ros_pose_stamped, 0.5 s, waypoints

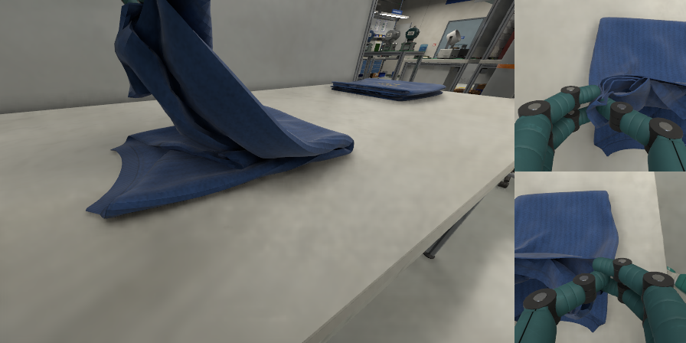R 355 50 984, 26 -44 -86, -87 -50 -1, 0, tips 0 1 140, 12 1 143, -12 6 145. L 536 152 982, 25 -43 -87, -87 -50 0, 0, tips 0 4 141, 12 -8 144, -12 -9 144. Base. Head 0 32. Camera 185 0 931, 85 0 -53, 0 -100 0
right_pose: {position: {x: 0.3554, y: 0.0503, z: 0.9839}, orientation: {x: 0.834, y: -0.483, z: 0.233, w: 0.130}}
right_gripper: {position: 0.0000}
right_thumb: {thumb_x: 0.0000, thumb_y: 0.0008, thumb_z: 0.1395}
right_index: {index_x: 0.0115, index_y: 0.0009, index_z: 0.1429}
right_middle: {middle_x: -0.0115, middle_y: 0.0057, middle_z: 0.1448}
left_pose: {position: {x: 0.5363, y: 0.1515, z: 0.9817}, orientation: {x: 0.835, y: -0.485, z: 0.224, w: 0.129}}
left_gripper: {position: 0.0000}
left_thumb: {thumb_x: 0.0000, thumb_y: 0.0043, thumb_z: 0.1407}
left_index: {index_x: 0.0115, index_y: -0.0081, index_z: 0.1445}
left_middle: {middle_x: -0.0115, middle_y: -0.0086, middle_z: 0.1443}
base: {forward: 0.0000, left: 0.0000, turn_left: 0.000}
head: {pan: -0.001, tilt: 0.560}

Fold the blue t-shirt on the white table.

right_pose: {position: {x: 0.3440, y: 0.0694, z: 0.9489}, orientation: {x: 0.815, y: -0.471, z: 0.294, w: 0.166}}
right_thumb: {thumb_x: 0.0000, thumb_y: 0.0180, thumb_z: 0.1278}
right_index: {index_x: 0.0115, index_y: -0.0148, index_z: 0.1338}
right_middle: {middle_x: -0.0115, middle_y: -0.0147, middle_z: 0.1337}
left_pose: {position: {x: 0.5230, y: 0.1695, z: 0.9467}, orientation: {x: 0.817, y: -0.473, z: 0.286, w: 0.166}}
left_thumb: {thumb_x: 0.0000, thumb_y: -0.0155, thumb_z: 0.1285}
left_index: {index_x: 0.0115, index_y: 0.0109, index_z: 0.1345}
left_middle: {middle_x: -0.0115, middle_y: 0.0095, middle_z: 0.1350}
base: {forward: 0.0001, left: 0.0000, turn_left: 0.000}
